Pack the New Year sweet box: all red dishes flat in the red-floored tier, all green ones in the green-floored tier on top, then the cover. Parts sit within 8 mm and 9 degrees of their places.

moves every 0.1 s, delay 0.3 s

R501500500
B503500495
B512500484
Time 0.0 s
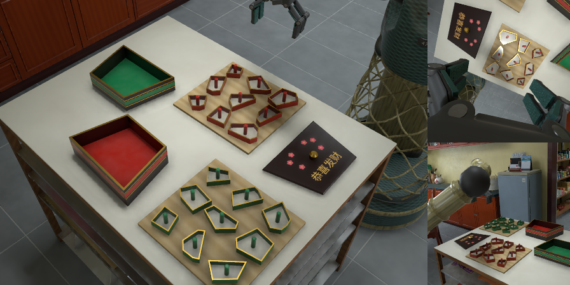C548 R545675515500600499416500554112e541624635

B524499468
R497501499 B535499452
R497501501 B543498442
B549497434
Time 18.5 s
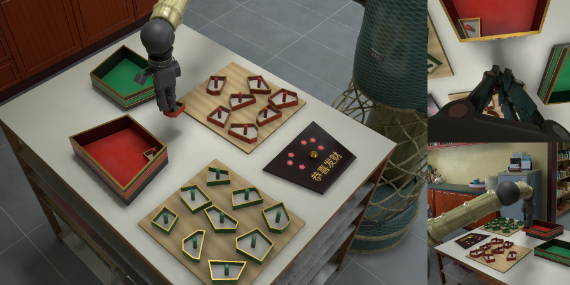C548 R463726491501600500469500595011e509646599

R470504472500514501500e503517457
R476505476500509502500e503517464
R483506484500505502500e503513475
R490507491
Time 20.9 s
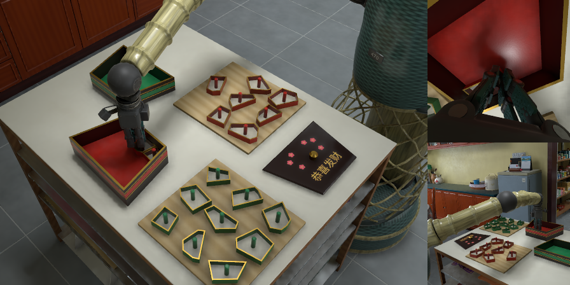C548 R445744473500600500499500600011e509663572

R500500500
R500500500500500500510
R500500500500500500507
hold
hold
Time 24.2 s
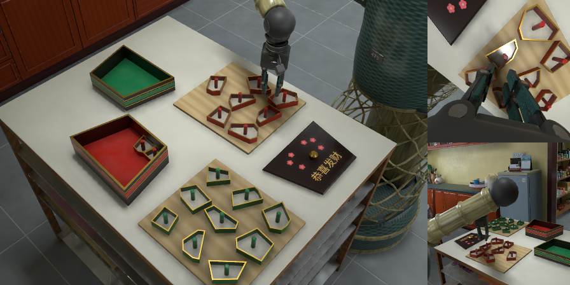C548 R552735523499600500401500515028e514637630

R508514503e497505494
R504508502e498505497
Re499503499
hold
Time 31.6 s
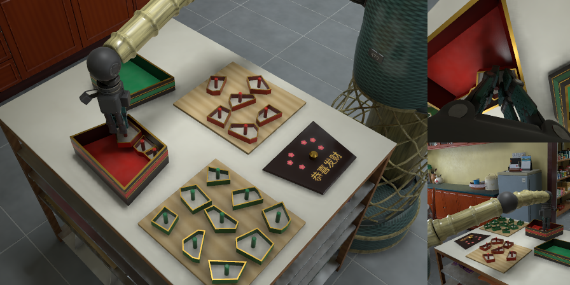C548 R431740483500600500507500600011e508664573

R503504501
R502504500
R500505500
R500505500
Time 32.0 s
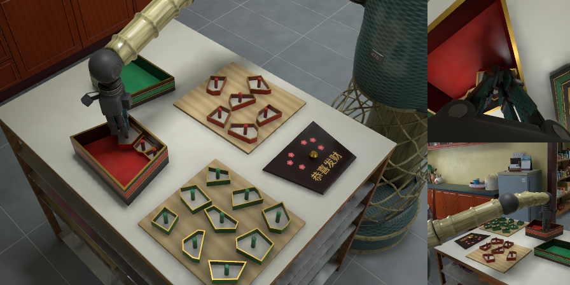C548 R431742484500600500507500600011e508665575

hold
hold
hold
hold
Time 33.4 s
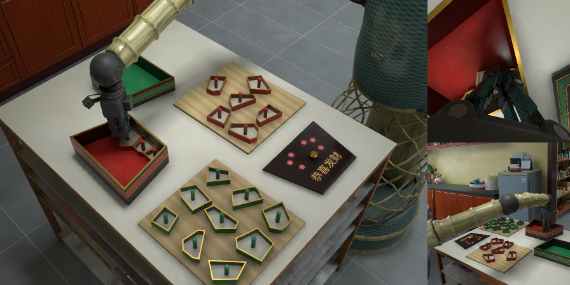C548 R432744484500600500507500600011e507666575

R502492500
R503481501500500500510
R515474509500502500500
R530475519501503500500
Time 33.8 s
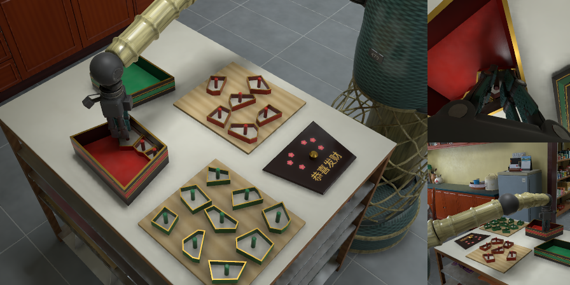C548 R432744484500600500507500600018e507665575

R541480527500507500500e501464549
R546488530500511500500e502469552
R548496531500514499500e505472549
R548499531501516499500e507475544
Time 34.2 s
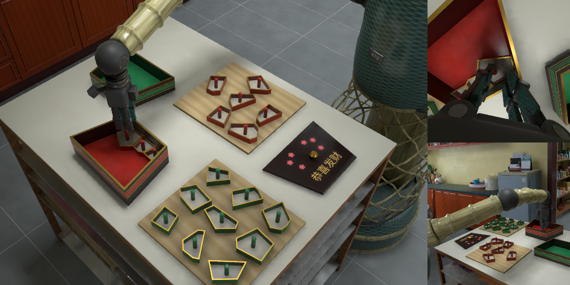C548 R440734489500600500510500599028e508652589

R549499531501517499500e509476541
R549499531500517499500e510477539
R548500531500517499500e511479537
R548500531501517499500e512481535
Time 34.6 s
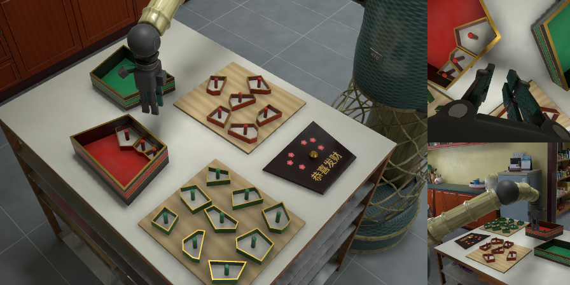C548 R461733502499600500531500595028e511640608

R549500531501517499500e513482533
R549500531500517499500e514482532
R549499531500517499500e515483531
R548499531501517499500e516485529
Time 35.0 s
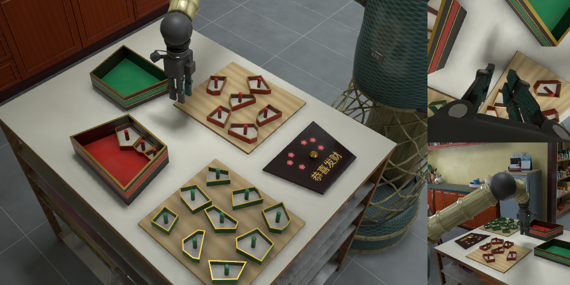C548 R481733515499600500554501584028e517631624

R548500531501517499500e516486528
R549500530501517499500e516486527
R549500530501517499500e517486527
R549500531501517499500e518487526
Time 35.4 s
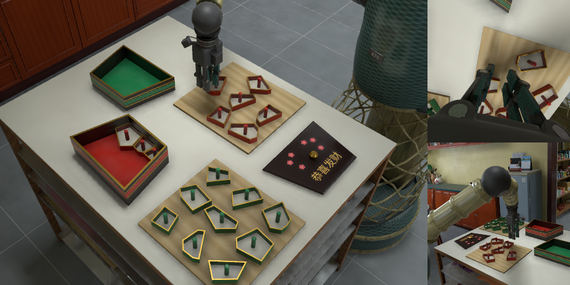C548 R502733529499600500573501568028e524624637

R547503530500515499500e517489525
R546506529500513499500e515491522
R540511525501510499500e511495516
R531515520501506499500e505499509
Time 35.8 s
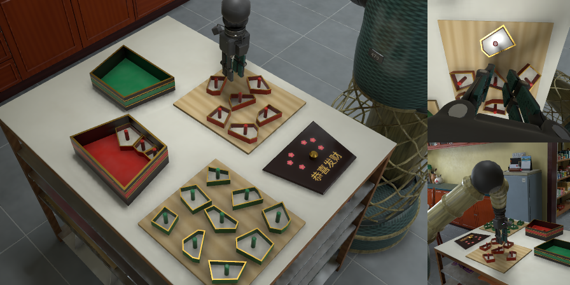C548 R520733540499600500586500551028e529619646

R520517512501503499500e499502502
R510515506
R504510502
R502504500500500500500
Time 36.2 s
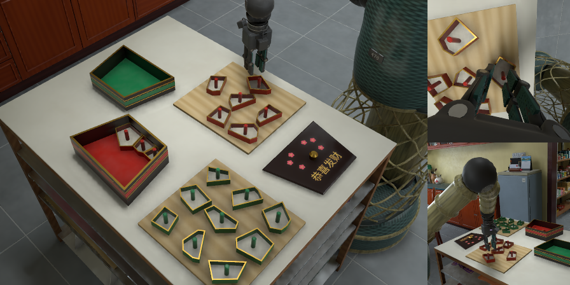C548 R538738551500600500593500537028e534617653

R501500500
hold
hold
R499505499
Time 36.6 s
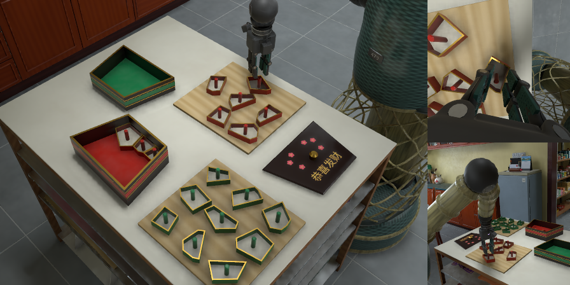C548 R540742552500600500593500537028e533617652

R500512499
R500515499e492505492
R500513499e493506494
R500508500
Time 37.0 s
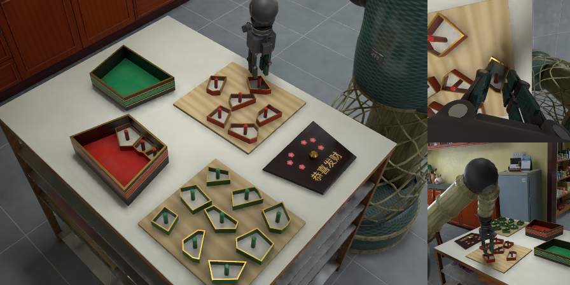C548 R540742552500600500593500537028e533617651

hold
hold
R501500500500500500472
hold
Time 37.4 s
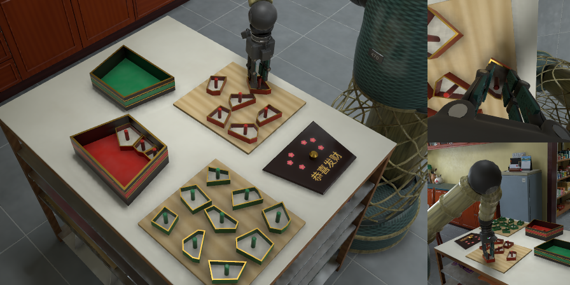C548 R539748552500600500593500537028e530619648

hold
hold
hold
hold
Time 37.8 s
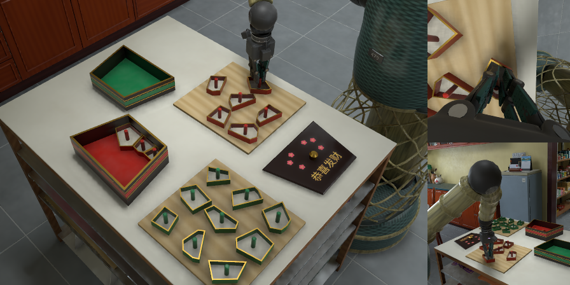C548 R540748552500600500593500537011e530619648

R500488499
R499475498
R493462492500499500500e512491512
R485456483500497500500e509493507
R474463471500489500500e499496491
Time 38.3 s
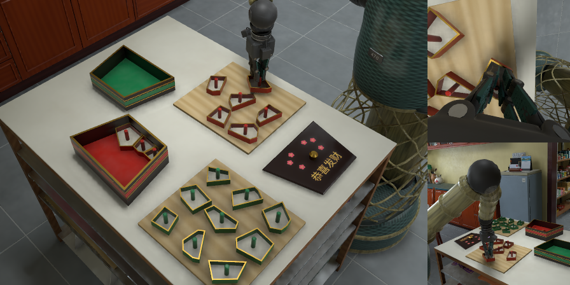C548 R539743552500600500593500537011e533617651

R465474461500481500500e489501475
R461487456500474500500e481509467
R461496457500469500500e477515466
R461500458499466500500e477517466
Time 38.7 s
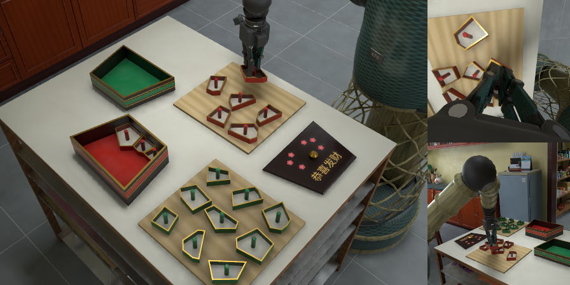C548 R529727541500600500586500551011e533616647

R461500458499466500500e479518465
R461501457499466501500e480520465
R462501458499466501500e481520465
R462501458499466500500e483520464
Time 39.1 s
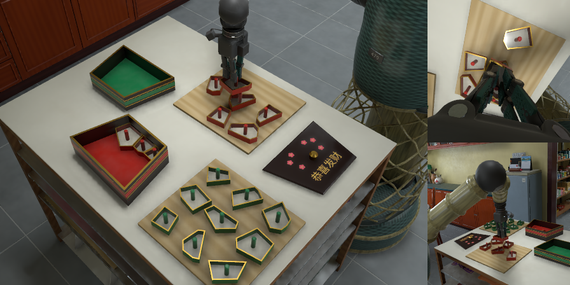C548 R512726523501600501553499585011e523622632

R461501458499466500500e484522463
R461501457499466501500e486523462
R461501458499466501500e487523461
R462501458499466501500e489523459
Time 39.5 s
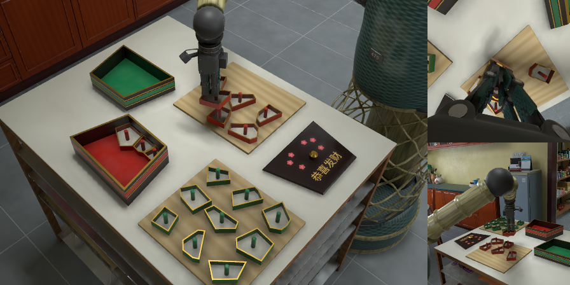C548 R495726505501600501505499600011e516631616

R462501458499466501500e491524457
R462501458499465501500e494524456
R461501458499465501500e496525453
R461500457499466501500e498528450
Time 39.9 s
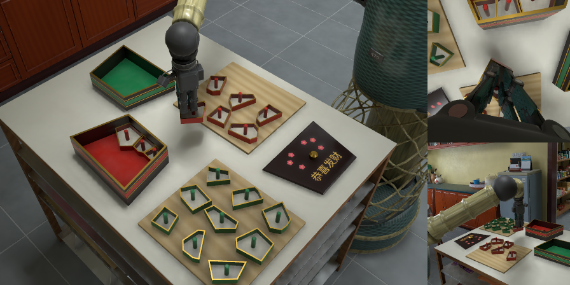C548 R479726487501600500456500590011e511642599

R461501457500467501500e502530447
R462502458500471502500e506529444
R464503460499476502500e510529442
R469504466499484502500e513527446
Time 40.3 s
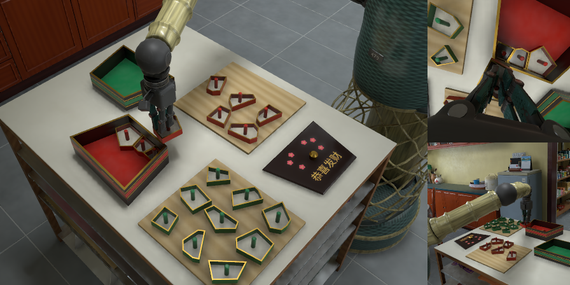C548 R462726469501600500418501557011e510654577

R475505473500491502500
R483505481
R490506488500499501500
R495504495
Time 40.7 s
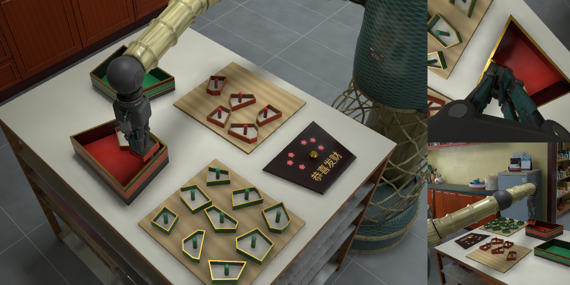C548 R448727454501600500406501534011e516666553

hold
hold
hold
hold
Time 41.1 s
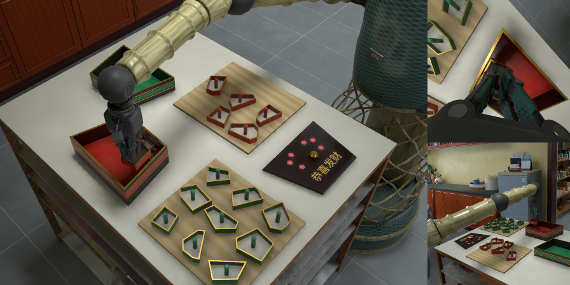C548 R445729451500600500406500533011e518670547

hold
R500505500
R500510500
R500514499
R500514499
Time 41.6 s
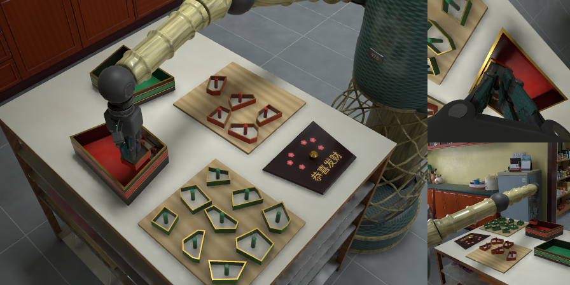C548 R445730451500600500406500533011e518670547

R501515500
R502515500
R502515501
R503514501
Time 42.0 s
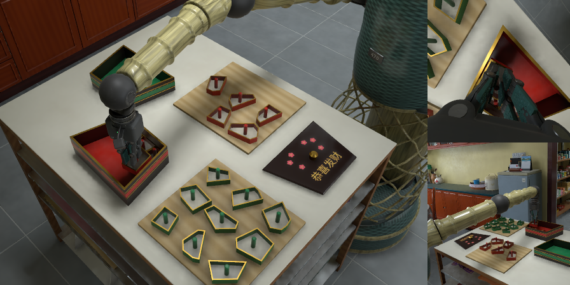C548 R446736451500600500406500533011e518673547

R504512501
R503509501
R501505500e498506504
R500503500e499505504
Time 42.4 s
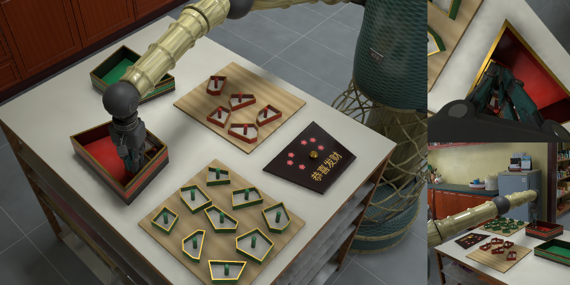C548 R447742451500600500406500533011e516674548

hold
hold
hold
hold
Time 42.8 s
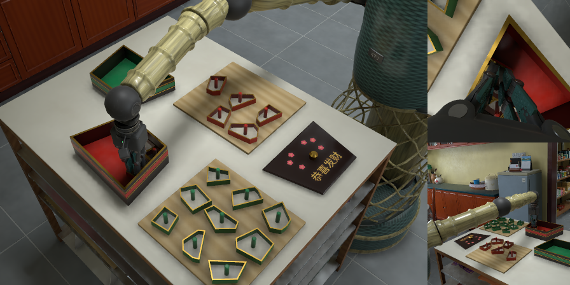C548 R447744451500600500406500533011e516676549

R500500500500500500510
R500500500500500500507
hold
hold
R501498500
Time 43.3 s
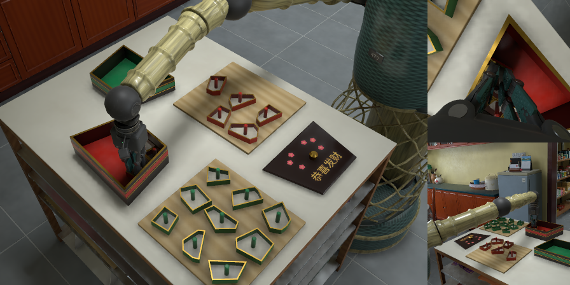C548 R447744451500600500406500533020e516676549

R501491500
R500481500500500500510
R500469500
R501462500
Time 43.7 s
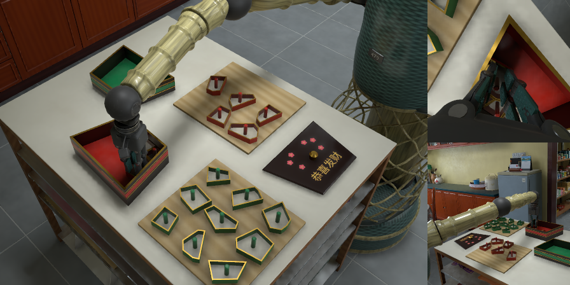C548 R447744451500600500406500533018e516676549

R501460500
R500461500
R500467500e505489496
R500473499e505493496
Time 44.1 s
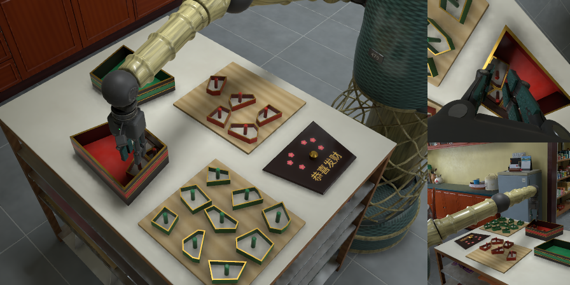C548 R447728451500600500406500533028e518668549

R500482499
R500487500
R501493500
hold
